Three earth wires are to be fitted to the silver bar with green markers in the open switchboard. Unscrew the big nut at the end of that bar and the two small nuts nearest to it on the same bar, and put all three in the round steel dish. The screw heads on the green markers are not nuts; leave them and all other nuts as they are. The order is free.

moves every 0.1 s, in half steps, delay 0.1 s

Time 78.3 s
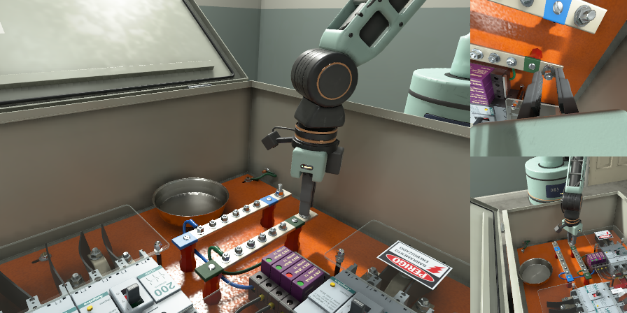C522 R534579371500600500557500582019e596450387

R500500500500574500489
hold
R500498500500506500500
R500498500500458500500
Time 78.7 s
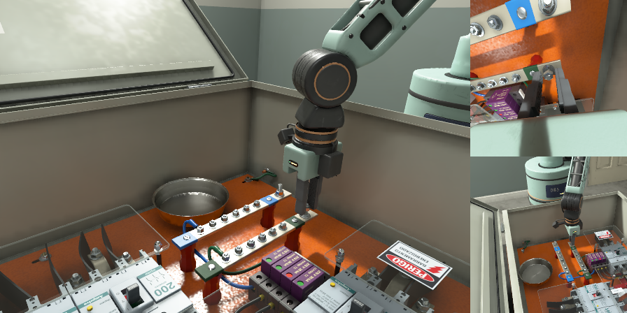C522 R534579371500600500580500561014e598452384

R500498500500410500500
R500498500500372500500
R500498500500356500500
R500498500500350500496
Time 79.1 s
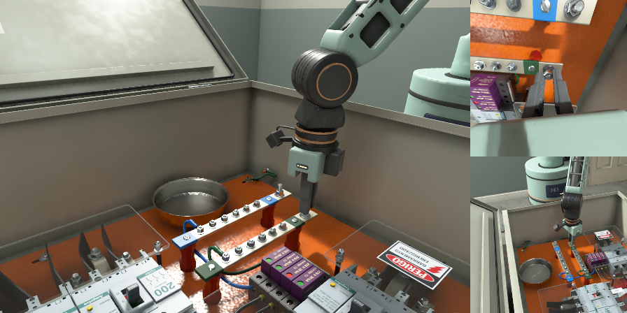C522 R534579371500600500536500593012e594449389

R500498500500350500500
R500498500500348500500e467484544
R500498500499348498500
R499498498499348498500
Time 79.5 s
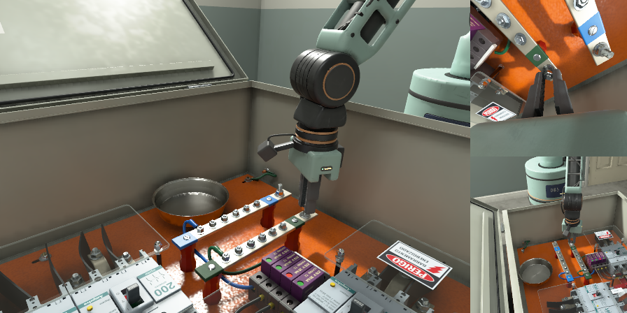C522 R534579371500600501466499594012e590447394

R499498498499348498500
R499498498498348501500
R499498498498348501500
R501498497498348501500
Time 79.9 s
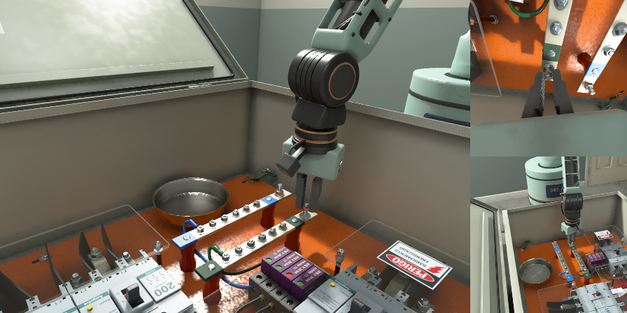C522 R533579371500600500404500529012e583446403

R501498497500350500500
R501498497499350498500e469504545
R501498497499350498500
R501498497499348498500
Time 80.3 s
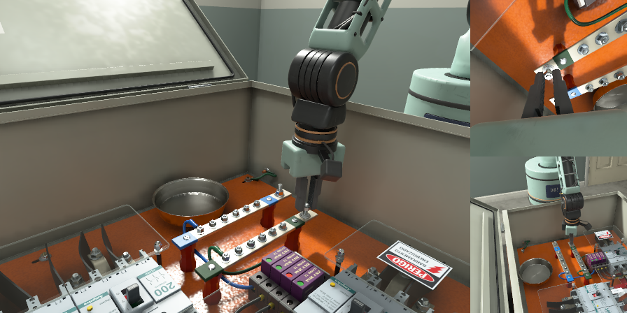C522 R533579371500600500409500459012e579446409

R501498497500348500500
R501498497500348500500
R502498499500354500500
R504498499499386498500
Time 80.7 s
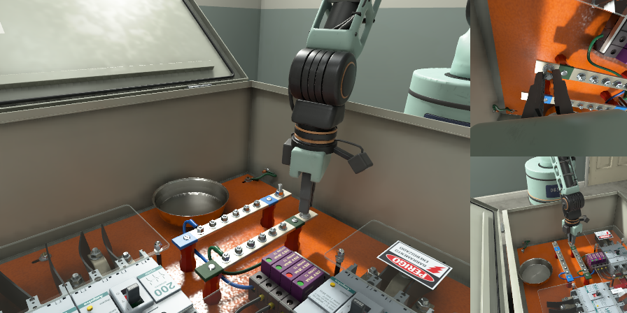C522 R533579371500600501477501403012e573448418

R504498499499424498510
R504498499499462498507
hold
hold
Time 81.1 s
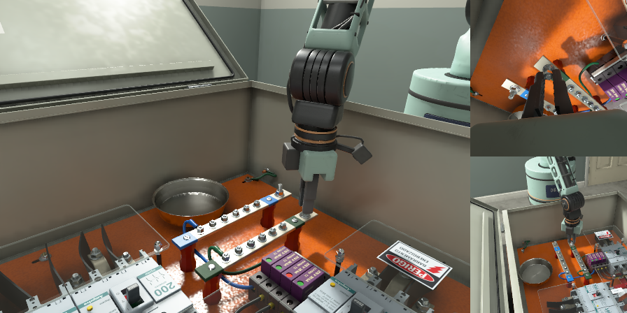C522 R533579371500600500510500400013e571449422

R501498502500500500500
hold
hold
hold
R502500499500546500500
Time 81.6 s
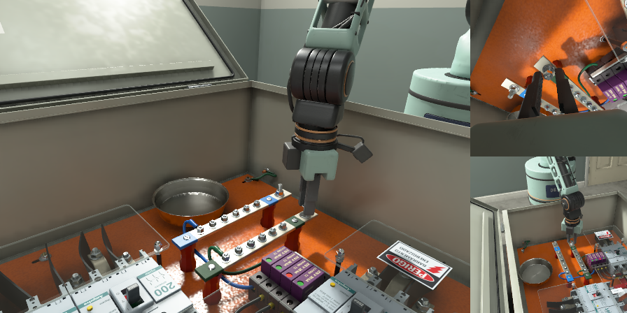C522 R533579371500600500510500401020e571449422

R502500499500592500500
R502500499500630500500
R500500500500646500500
R500500500500650500500
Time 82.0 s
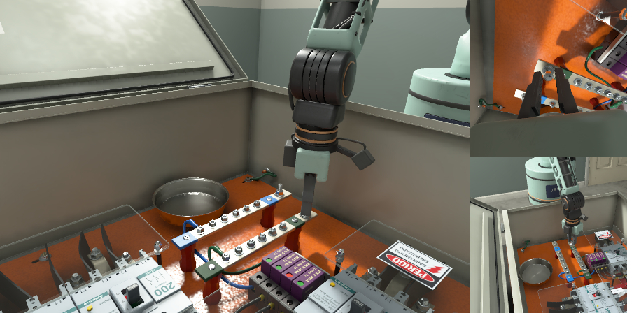C522 R534579371500600500456500410020e574447417

R500498500500652500500
R500498500500652500500
R501498502500652500500
R500498500502652499500
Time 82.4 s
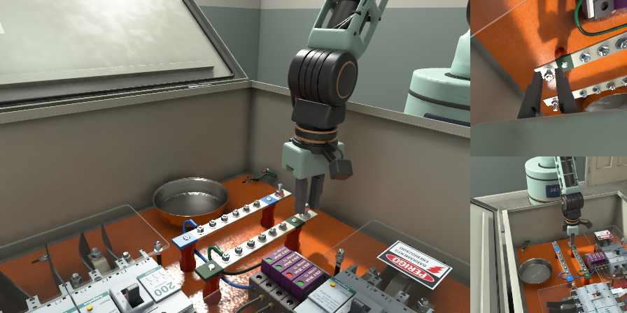C522 R534579371500600500404500471020e579446410

R500498500502652499500e541498443
R500498500500652500500
R500500500501652502500
R500500500501652502500
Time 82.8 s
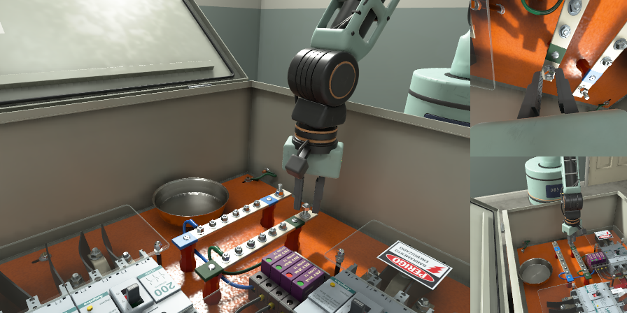C522 R534579371500600500414500551020e585446401

R500500500500652500500
R500498500500652500500
R500498500500650500500
R500498500500650500500
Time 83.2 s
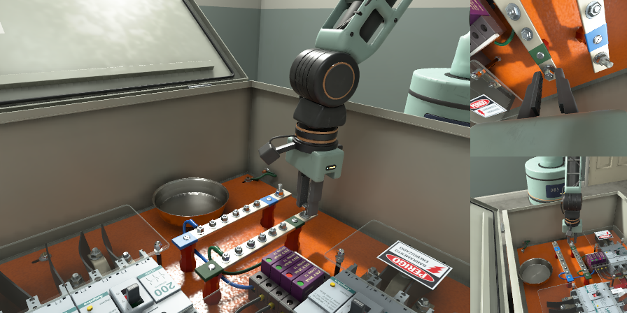C522 R534579371500600500479500598020e590447394

R500498500500652500500
R501498502500652500500
R500500500500646500500
R500500500500614500500
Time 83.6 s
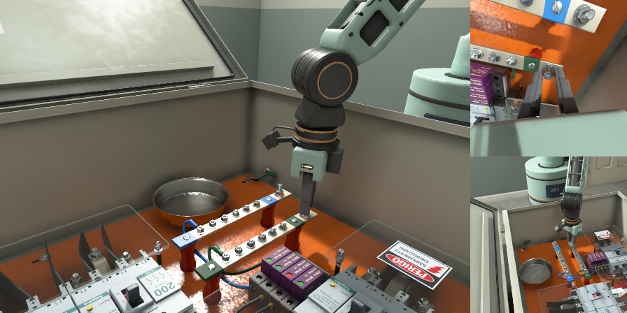C522 R534579371500600500557500582020e596450387

R500498500500576500489
R500498500
R500498500500506500500
R500500500500456500500
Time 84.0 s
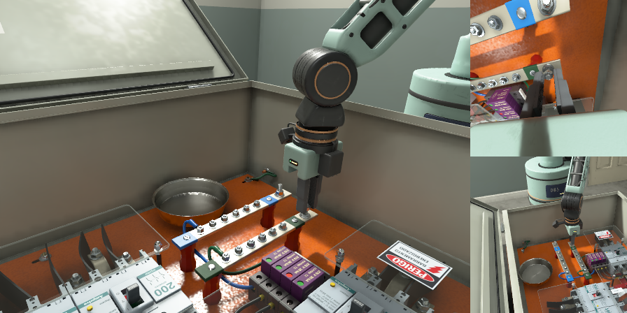C522 R534579370500600500580500560013e598451384

R501500502500408500500
R501500502500372500500
R500500500500356500496e469484537
R500500500500350500500
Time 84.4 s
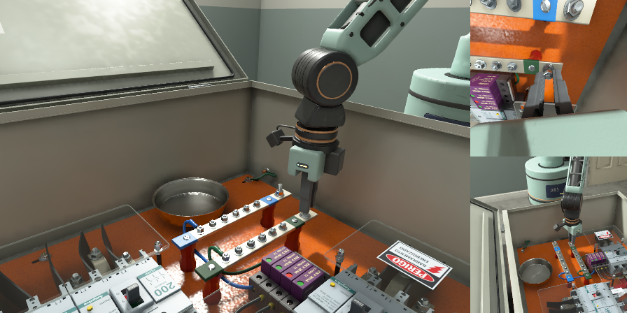C522 R534579371500600500536500593012e594449389

R500500500500348500500
R500500500500348500500
R499500498500348500500
R499500498500348500500
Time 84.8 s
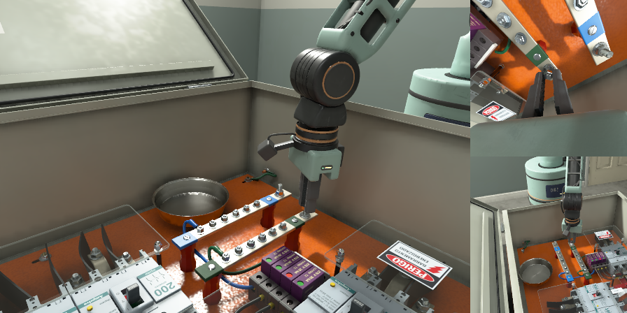C522 R534579371500600500456500590012e589447396

R499500498499348498500
R499500498497348499500
R499500498497350499500
R501498497498350501500
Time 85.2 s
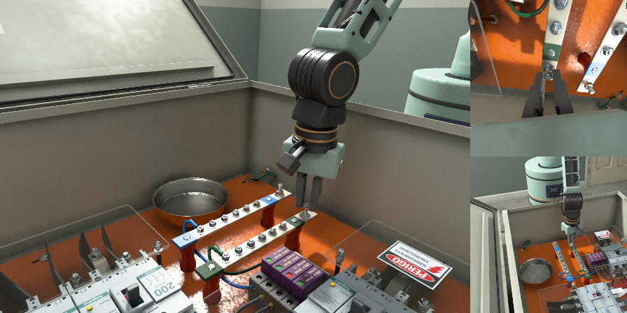C522 R533579371500600500404500529012e583445404

R501498497500348500500
R501498497500348500500
R501498497499348498500e469506545
R501498497499348498500
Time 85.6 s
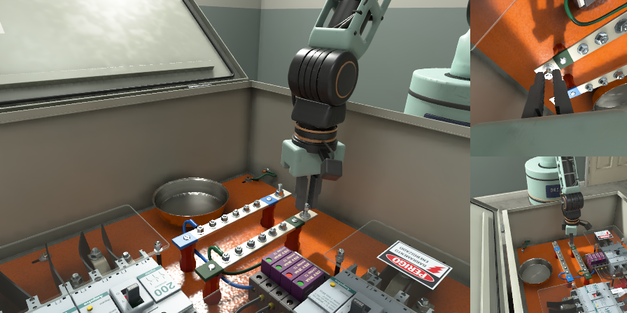C522 R533579371500600500413500450012e578446411

R503500497499348498500
R503498497500348500500
R503498497498356501500
R504498499500388500500
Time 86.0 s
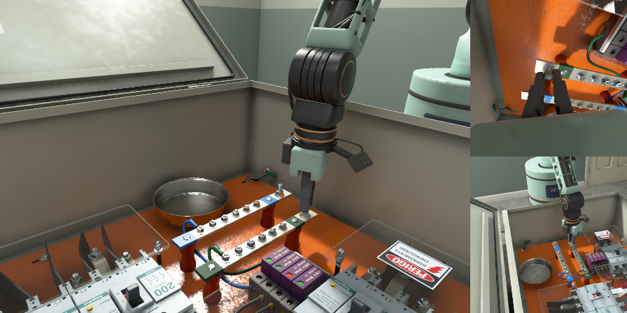C522 R533579371500600501477500403012e573447418

R504498499499424498510
R504498499499460498507
hold
hold
